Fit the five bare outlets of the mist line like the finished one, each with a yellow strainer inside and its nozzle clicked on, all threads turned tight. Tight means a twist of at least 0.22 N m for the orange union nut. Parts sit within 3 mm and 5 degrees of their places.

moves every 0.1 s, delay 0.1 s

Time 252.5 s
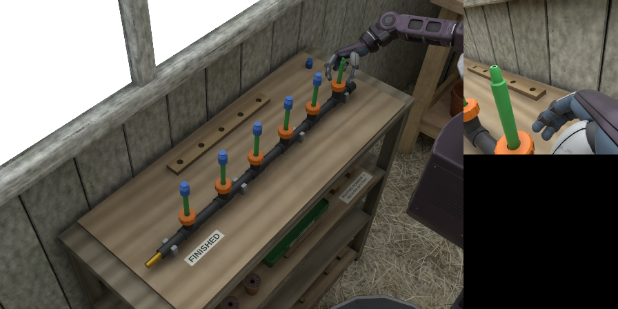C547 R578744549475571434406500535040t513513604i520565605m505565605r492534555l482533550e661700531

R495500484
R495500480t503506500
R491501479
R487501480t506511501
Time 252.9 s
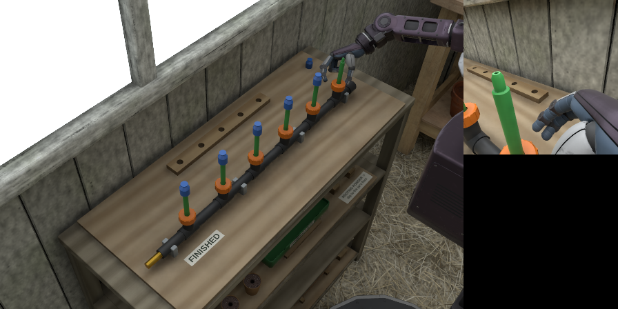C547 R577744545475571434406500535049t509504604i520566605m505565605r492534556l482533550e663700530

R497500481t506514500
R518500482t504516500
R529499489t503514499
R524500497t501507500
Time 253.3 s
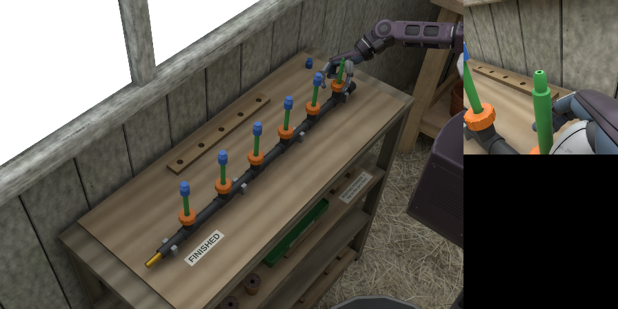C547 R578744539475571434407500536037t515516604i520566605m505565605r491535555l482533550e670699528

R513499508t498497500r500499500
R509500517t498494501m500491499
R512500521t498494500i499496499m500489498
R516500520i499493500m500487498
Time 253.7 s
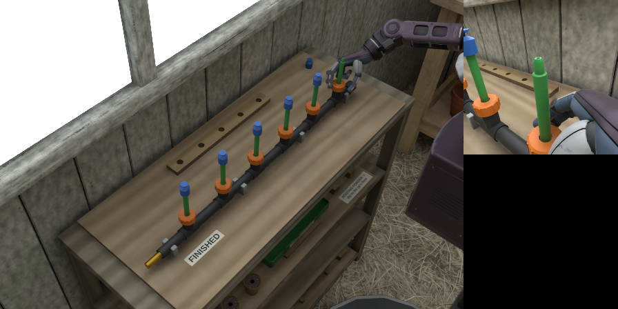C547 R582744542475571434406500535045t514515605i521572606m505573606r492534555l482533550e669700528

R504499515i498489500m500488498
R479499512i499488499e474500508
R466499505i499490499m500502500
R476500494i500498500m500505501
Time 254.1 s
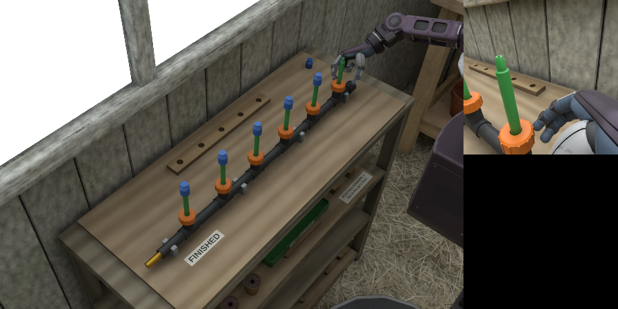C547 R580744549475570434406500535036t513513604i520563605m505560604r492534555l482533550e662700531

R491500485i500503501
R496500479
R492501478t504506501
R487501480t506510501
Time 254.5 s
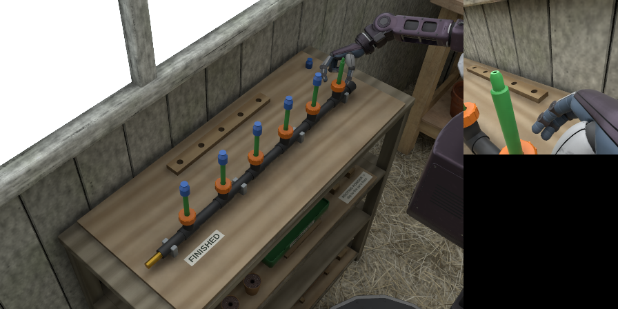C547 R577744545475571434406500535048t509505604i520564606m505565605r492534555l482533550e663700530

R497501482t506514501i500501500
R519500482t504516500
R530500489t503515499
R524500497t501507499
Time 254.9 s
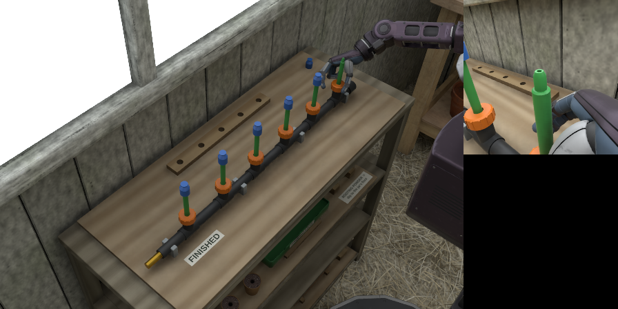C547 R578744539475571434407500536037t514516605i520565606m505565605r491534554l482533550e670699528

R512499508t499497500r500499501
R509500517t498494501m499492499
R513500521t498494500i500497499m499490498
R517500520i499494499m499488498
